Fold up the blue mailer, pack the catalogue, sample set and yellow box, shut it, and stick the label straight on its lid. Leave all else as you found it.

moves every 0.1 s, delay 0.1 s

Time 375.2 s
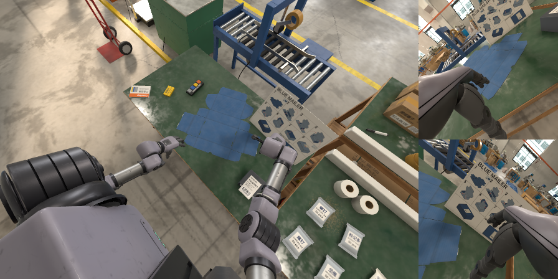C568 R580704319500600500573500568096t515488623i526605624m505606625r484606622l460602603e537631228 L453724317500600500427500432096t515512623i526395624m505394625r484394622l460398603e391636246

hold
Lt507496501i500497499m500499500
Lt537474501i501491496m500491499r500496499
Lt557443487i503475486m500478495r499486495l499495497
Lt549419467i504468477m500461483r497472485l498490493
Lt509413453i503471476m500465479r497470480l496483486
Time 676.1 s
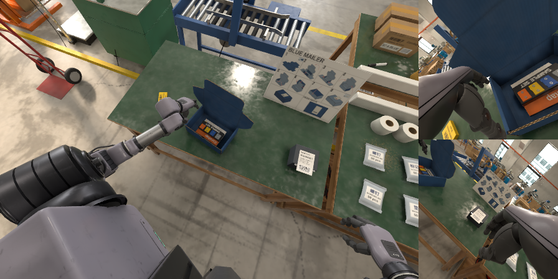C568 R615652226502600508521491597028t515525625i522569625m505568625r487569621l467569609e564632138 L473691359501600502448502415096t515512623i526394624m505394625r484394621l460399604e406642278

L453505528500493500500r500499500
L454505526500494500500
L453506525500495500500
L453506524501495500500
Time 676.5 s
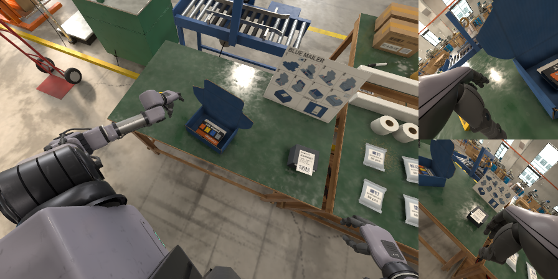C568 R615652226502600508521491597028t515525625i522569625m505568625r487569621l467569609e564632138 L453693371501600501456501410096t515513622i526393624m505393625r484393621l460397603e390627288

L468504515
L489502505
hold
hold
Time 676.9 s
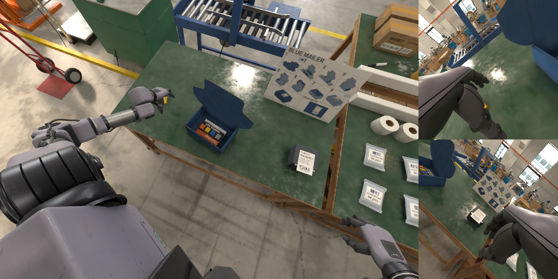C568 R615652226502600508521492597028t515525625i522569625m505568625r487569621l467569609e564632138 L442695377501600502459502409096t515513622i526393624m505393625r484393621l460397603e384618292

hold
hold
hold
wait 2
L490505517500492500500
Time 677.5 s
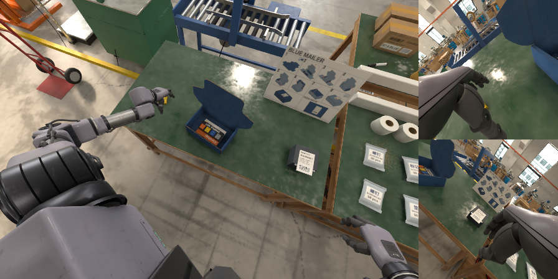C568 R615652226502600508521492598028t515525625i522569625m505568625r487569621l467569609e564632138 L442695377501600502459502409096t515513622i526393624m505393625r484393621l460397603e384619292

L480509534500483500500
L477510541500481500500
L477510541500481501500
L477511541500481501500
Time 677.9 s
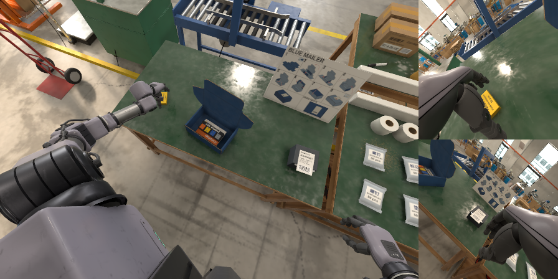C568 R615652226502600508521492597028t515525625i522569625m505568625r487569621l467569609e564632138 L435698388501600502477502403096t515513622i526393624m505393625r484393621l460397603e392624295

L479510537501482501500
L487506522501489501500
hold
L498501501
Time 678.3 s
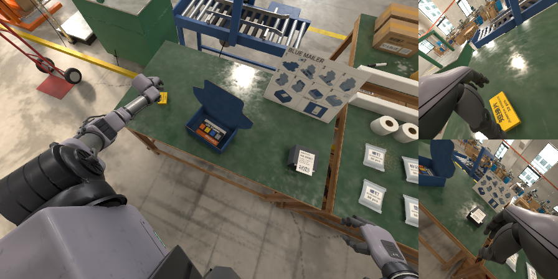C568 R615652226502600508521492597028t515525625i522569625m505568625r487569621l467569609e564632138 L427702403500600502501501400096t515513622i526393624m505393625r484393621l460397603e406629302

hold
hold
hold
hold
hold
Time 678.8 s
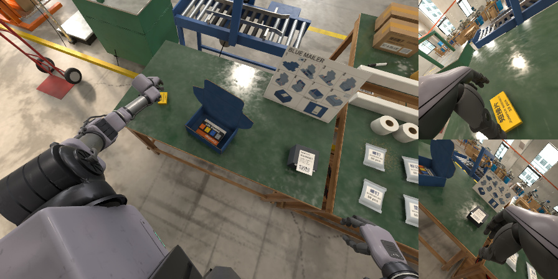C568 R615652226502600508521492598028t515525625i522569625m505568625r487569621l467569609e564632138 L426702403500600502501502400096t515513622i526393624m505393625r484393621l460397603e407629302

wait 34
L501518499t500499501i500501501m500501501r500501501l500501500
L503535498t500502499i500499499m500498499r500499499l500499499
L504536498r500499499
L502526499t500502499
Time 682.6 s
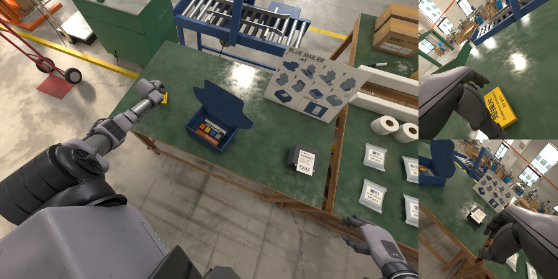C568 R615652226502600508521492598028t515525625i522569625m505568625r487569621l467569609e564632138 L427711403500600502501502400096t515513622i526396625m505392625r484393621l460398603e413633302

L500513500t500501500
L500504500
hold
Lt500498501i500501500m500502501r500500501
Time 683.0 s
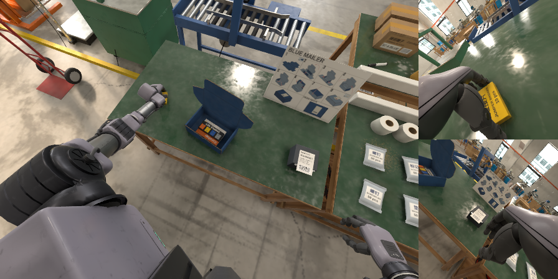C568 R615652226502600508521492598028t515525625i522569625m505568625r487569621l467569609e564632138 L427717403500600502501502400096t515515622i526397625m505391624r484392620l460397602e420634304

L500500500t500495502i500505500m500505501r500504501l501503502
Lt500492502i499507500m500508501r501508501l501505503
Lt500490501i499508499m500510500r501510500l502507504
Lt500490501i500504500m500511501r501510500l501506503
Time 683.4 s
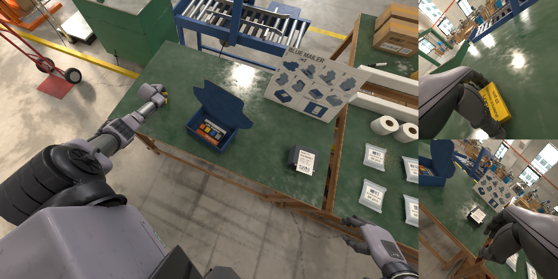C568 R615652226502600508521492598028t515525625i522569625m505568625r487569621l467569609e564632138 L427717403500600502501502400092t515508624i525404626m505398625r484398622l461400604e420634304

Li500504500m500511500r501510500l501504502
Lt500500501i500501500m500505500r501506500
Lt500492501i500503500m500501500r500505500l501502501
Lt501474501i499510501m500503500r500502500l501505502
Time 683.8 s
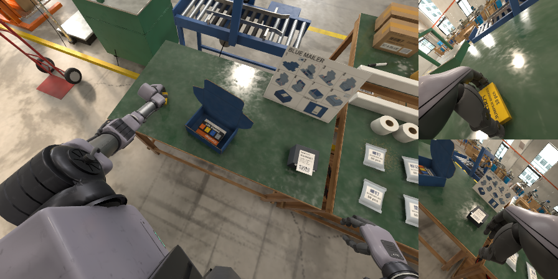C568 R615652226502600508521492598028t515525625i522569625m505568625r487569621l467569609e564632138 L427717403500600502501502400083t515505624i525407625m505407625r485408621l462405607e420634304

Lt502458497i499518500m500508499r500504500l501506502
L500498500t502455495i498522500m500511499r500506501
L500490500i498523500m500513499
L500479501t503459495i498524500
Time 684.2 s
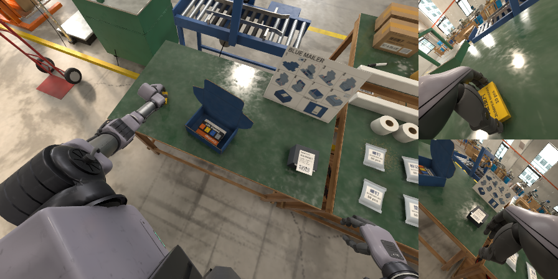C568 R615652226502600508521492598028t515525625i522569625m505568625r487569621l467569609e564632138 L427716403500600502502502400079t514499625i525406625m505405625r485407622l463411609e420634304

L499466501
L499460500
L500472500
hold
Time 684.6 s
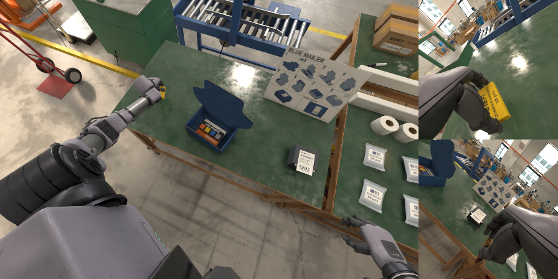C568 R615652226502600508521492598028t515525625i522569625m505568625r487569621l467569609e564632138 L427701403499600503501503400079t514499625i525406625m505405625r485408622l463411609e408630302

L501500499
hold
L502498498
L517494486500503500500
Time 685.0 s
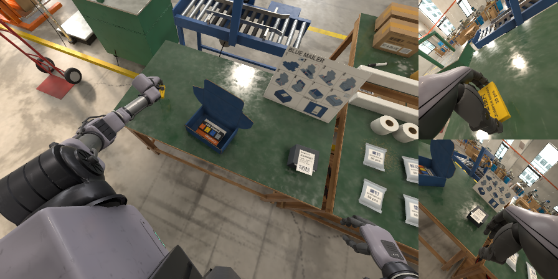C568 R615652226502600508521492598028t515525625i522569625m505568625r487569621l467569609e564632138 L427701402500600502502502400079t514499625i525406625m505405625r485408622l463411609e405629302

L533491471500507500500
L539491464499508500500
L540490464499508499500t505459495r500506500
L541489464499508499500
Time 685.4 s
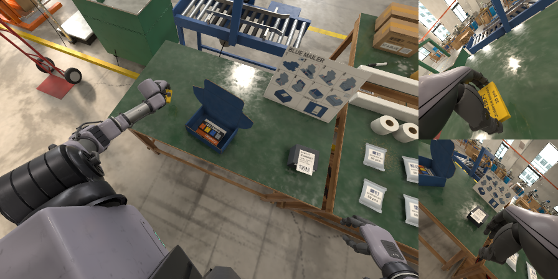C568 R615652226502600508521492598028t515525625i522569625m505568625r487569621l467569609e564632138 L441697390500600502492502400079t514499625i525406625m505405625r485408622l463411609e401630296

L541489464499508500500
L542489463500509500500
L540489464500509500500
L540489465499508500500
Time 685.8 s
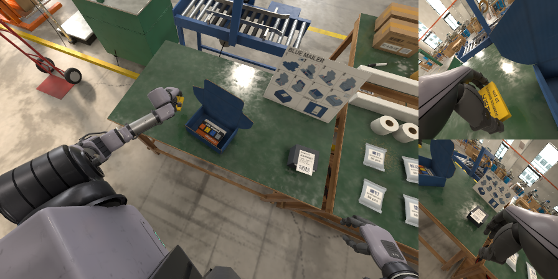C568 R615652226502600508521492598028t515525625i522569625m505568625r487569621l467569609e564632138 L457692377500600502481502402079t516499625i525406625m505405625r485408622l463411609e401635288

L541489465499508499500
L541489465499509499500
L541489464499509500500t502459495
L540489465500508500500
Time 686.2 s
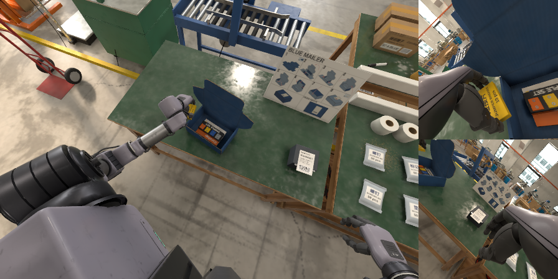C568 R615652226502600508521492598028t515525625i522569625m505568625r487569621l467569609e564632138 L477687359500600502467502405079t516499625i525406625m505405625r485408622l463411609e410644277

L537490468500507500500
L524493479499505500500
hold
hold
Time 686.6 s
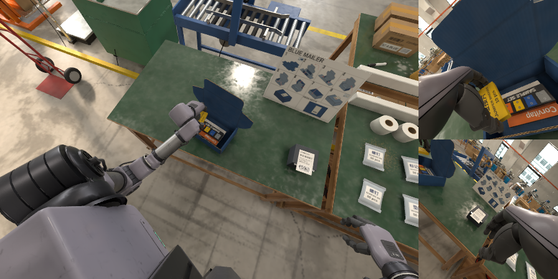C568 R616652226502600508521492598028t515525625i522569625m505568625r487569621l467569609e564632138 L490684348500600502460502408079t515499625i525406625m505405625r485408622l463411609e426651266

hold
L516509494500507499500
L531518488500513500500
L534523488500514500500
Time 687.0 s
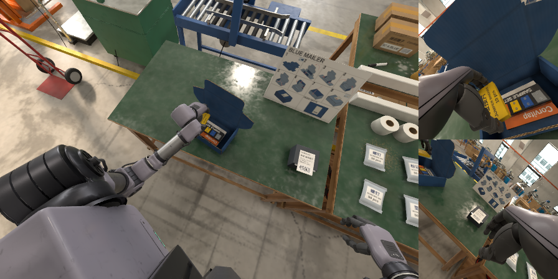C568 R615652226502600508521492597028t515525625i522569625m505568625r487569621l467569609e564632138 L494686346501600501453502412079t515499625i525406625m505405625r485408622l463411609e428652264

L528525491500512500500
L516527496500507500500
L507530500
L502527502
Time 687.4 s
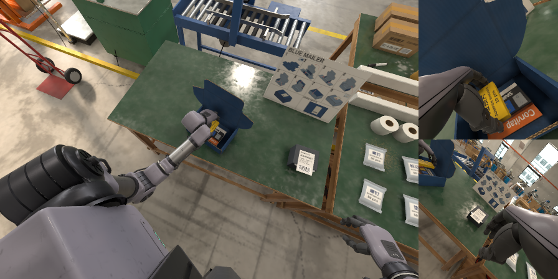C568 R615652226502600508521492598028t515525625i522569625m505568625r487569621l467569609e564632138 L504698343500600501441501419079t515499625i525406625m505405625r485408622l463411609e439653260

L500523502
L500517501
L500513500t501469498i499519500m500510500r500504500
L500507500t500490501i500506501m500504500r500502500
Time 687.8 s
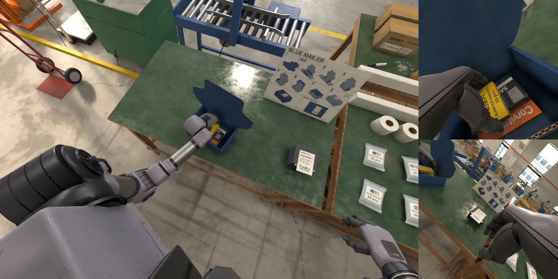C568 R615652226502600508521492598028t515525625i522569625m505568625r487569621l467569609e564632138 L504707344501600501441501419079t515499625i525406625m505405625r485408622l463411609e440653261

L499503499t501500500i500499500m500499500r500499500
Lt501500500l500499500
Lt500499500i500499500m500499500r500499500l500500501
Lt500500501i500499500m500499500r500499500l500499500
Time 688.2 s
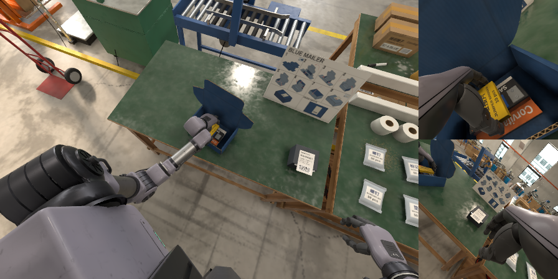C568 R615652226502600508521492598028t515525625i522569625m505568625r487569621l467569609e564632138 L505708344501600501441502419083t516502624i525404625m505404625r485407622l463411609e440653260

Lt500502500i500497500m500497500r500497500l499497499
Lt500506500i501493500m500493500r499493500l498492497
Lt500506499i500495500m500494500r499492500l498492497
Lm500497500l498493497
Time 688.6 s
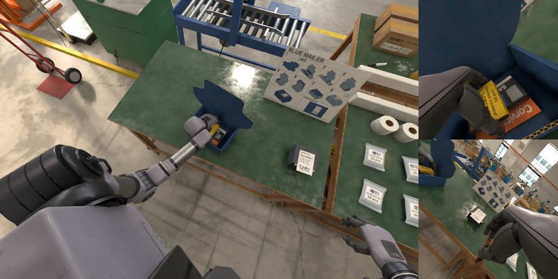C568 R615652226502600508521492598028t515525625i522569625m505568625r487569621l467569609e564632138 L504708344501600501441501419093t515506625i526397625m505398625r485401622l462406607e440653260

hold
hold
R496508501500501500500 L500486500
R492515501499503500500 L500471499
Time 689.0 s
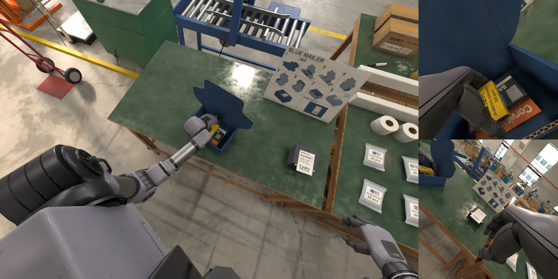C568 R615652226502600508521492597028t515525625i522569625m505568625r487569621l467570609e564632138 L504708344501600501441501419096t515508624i526398625m505397625r484397622l461400605e440653260

R489519502498503501500 L500459495500503498500
R490519502498503501500 L503453488501507496500
R491518502499503500500 L508458478501514494500
R491518501499503500500 L513465469500520492500
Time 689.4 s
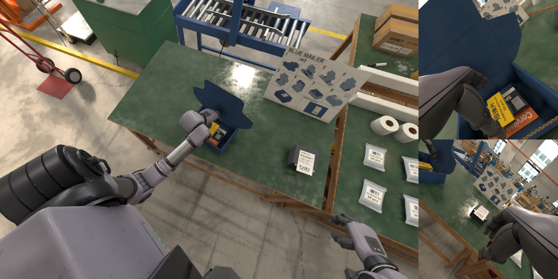C568 R611659227501600506525494597028t515525625i522569625m505568625r487569621l467569609e557639142 L505692341504600502437504422096t515509624i526398625m505397625r484397622l461400605e437653259

R491518501498503500500 L514470467500523490500
R491518502498503500500 L515471467501523489500
R490518502498503501500 L515471466501523489500
R490518501498503501500 L516471465500524489500
